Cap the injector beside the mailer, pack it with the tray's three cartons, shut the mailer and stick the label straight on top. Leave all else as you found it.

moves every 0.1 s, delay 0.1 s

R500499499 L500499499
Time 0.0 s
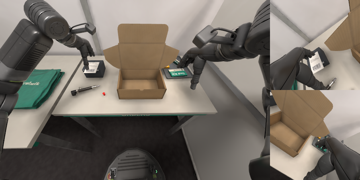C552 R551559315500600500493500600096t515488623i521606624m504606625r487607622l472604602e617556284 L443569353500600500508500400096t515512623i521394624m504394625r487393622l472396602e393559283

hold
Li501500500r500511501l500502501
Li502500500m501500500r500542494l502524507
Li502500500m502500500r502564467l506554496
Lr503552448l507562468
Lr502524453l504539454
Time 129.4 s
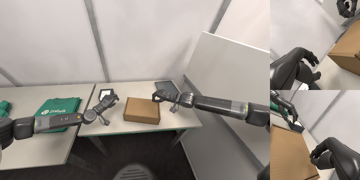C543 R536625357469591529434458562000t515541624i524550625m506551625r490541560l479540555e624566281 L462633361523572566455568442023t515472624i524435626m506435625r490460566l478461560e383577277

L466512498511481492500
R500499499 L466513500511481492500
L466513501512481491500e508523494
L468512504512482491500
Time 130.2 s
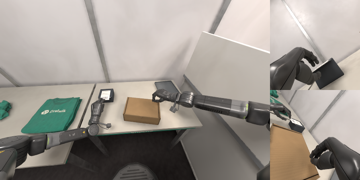C543 R536625357469591529433458562000t515541624i524550625m506551625r490541560l479540555e624565282 L437642366498545589499589455023t515472624i524435626m506435625r490460566l478461560e387596270

L498500506
hold
hold
hold
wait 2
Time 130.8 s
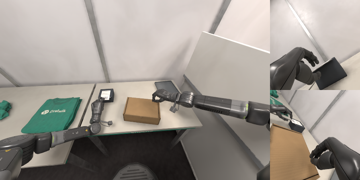C543 R536625357469591529434458562000t515541624i524550625m506551625r490541560l479540555e624565282 L436642368495544590502590456023t515472624i524435626m506435625r490460566l478461560e390598272

R500498499
R500498498
hold
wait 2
L504499508500498500500
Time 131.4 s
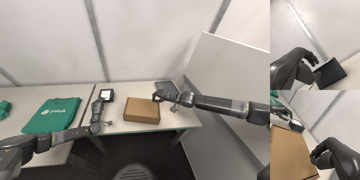C543 R536625357469591529434458562000t515541624i524550625m506551625r490541560l479540555e624565282 L436642368495544590502590456023t515472624i524435626m506435625r490460566l478461560e390598272

L508499517500496500500
L507499520
L502499516e510500511
L499499509
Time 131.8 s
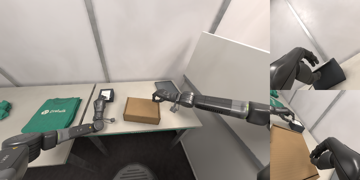C543 R536625357469591529434458562000t515541624i524550625m506551625r490541560l479540555e624565282 L438642374492544589503590456023t515472624i524435626m506435625r490460566l478461560e394600275

hold
hold
hold
L499499499
hold
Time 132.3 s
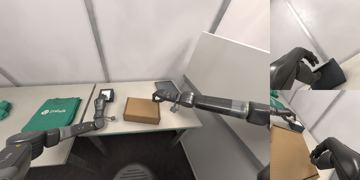C543 R536625357469591529434458562000t515541624i524550625m506551625r490541560l479540555e624565282 L438642376492544589503590456023t515472624i524435626m506435625r490460566l478461560e396599277

L499499500
hold
L499499499
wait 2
Lt500496500i500506500m500505500
hold
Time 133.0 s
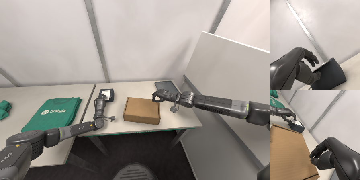C543 R536625357469591529434458562000t515541624i524550625m506551625r490541560l479540555e624565282 L437642376492544589503590456022t515472624i524435626m506435625r490460566l478461560e396599277

Li500506500m500505500
Lt500497501i500507500m500505500
Lt500497501i500506500m500505500
Lt500496500i500507500m500505500
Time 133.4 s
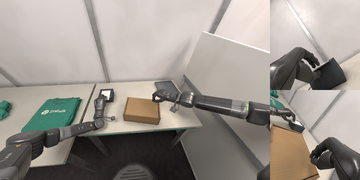C543 R536625357469591529434458562000t515541624i524550625m506551625r490541560l479540555e624565282 L437642376492544589503590456011t515468625i524443626m506442626r490460566l478461560e396599277

Lt500494500i499506500m500506500
Lt500494499i499502499m500505499
Lt500494500i499501499m500504500
Lt500496499i499505499m500502499
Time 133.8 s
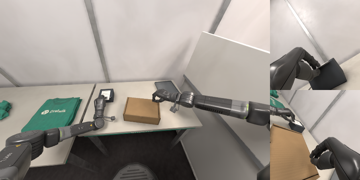C543 R536625357469591529434458562000t515541624i524550625m506551625r490541560l479540555e624565282 L437642376492544589503590456002t515463625i524447626m506447626r490460566l478461560e395599277

L500495499t501492497i499507498m500504498r500500498l501500498
L500487498t501489496i499509497m499506496r500500497
L500476496t501491496l501499497
L501467493t501490497r500500497
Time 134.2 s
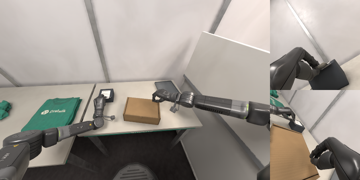C543 R536625357469591528434458562000t515541624i524550625m506551625r490541560l479540555e624565281 L437639376492544589503590456000t515461624i524450626m506449625r490460564l479461558e394598276

L502461492r500500497l501500497e484483497
L506459492m500504498l500500498e487482499
L517463491i498505498r500500497l500500498e493488502
L530469489l500500498e503496507
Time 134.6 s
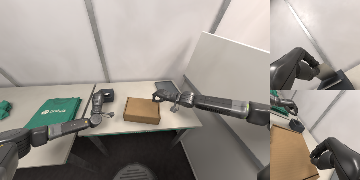C543 R536625357469591529434458562000t515541624i524550625m506551625r490541560l479540555e624565282 L439624373492544589503590456000t515461624i524451625m506449625r490460560l479460555e388592275

L541477487e513504512
L547479487r500499498l500499498e519507515
L549483486e523510516
L549486485501501500500e525510516
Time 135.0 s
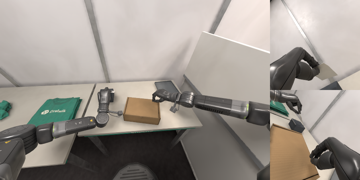C543 R536625357469591529433458562000t515541624i524550625m506551625r490541560l479540555e624565282 L456614368492544589503590456000t515461624i524452625m506448625r490460558l479460553e392592279

L548491484501503500500i499503499r500499499l500499499e526511515
L548495482500505499500e527511513
L548499482500506499500e527512511
L548501481500506500500i498504498r499499499e528512510
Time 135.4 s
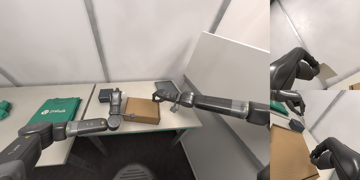C543 R536625357469591529434458562000t515541624i524550625m506551625r490541560l479540555e624565282 L476611362496544590502590456000t515461624i524451625m506448625r490459557l478459552e402597285

R499499499 L547503481500507500500e529512509
L548503480500507500500e530511508
L547503481500507500500e530511506
L547504481500508500500e532510506
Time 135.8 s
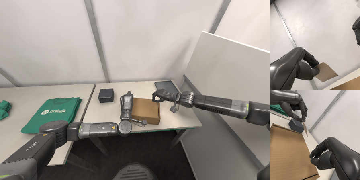C543 R536625357469591529434458562000t515541624i524550625m506551625r490541560l479540555e623565282 L496613355504544590498590456000t515460624i524450625m506448625r490458556l478458551e414601289

L541503483500507500500e528508504
L532501487500505500500e523506503
L520501491500503500500e516504502
L508500495
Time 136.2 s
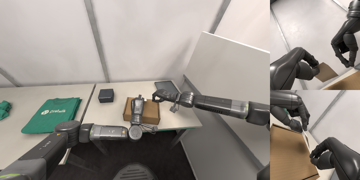C543 R536625357469591529434458562000t515541624i524550625m506551625r490541560l479540555e623565282 L512614349512544589494590456000t515460624i524450625m506448625r490458556l478458551e425605291

hold
hold
hold
L499506498501500499500
R497499500 L500512496502500499500
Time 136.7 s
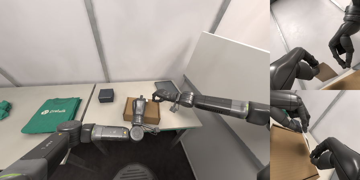C543 R536625357469591529434458562000t515541624i524550625m506551625r490541560l479540555e623565282 L513614348512544589493590456000t515460624i524450625m506448625r490458556l478458551e427605291

R485502504500497500500 L500516495502500500500
R470504508500493500500 L499515496503499500500
R457506513500489500500 L498517497
R453509515500489500500 L499517496502500499500
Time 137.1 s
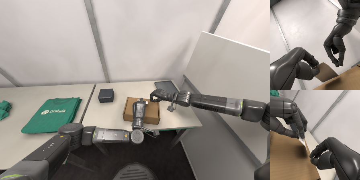C543 R530626359467591527431458559000t515541624i524550625m506551625r490541560l479540555e619565287 L513620347512542590494591459000t515460624i524450625m506448625r490458556l478458551e428608289

R465512511500492500500 L499516496502500499500e506505496
R481516504500496500500 L500514496502499500500
R494517499501498500500 L501508496502500500500
R499516497 L501502497501500500500
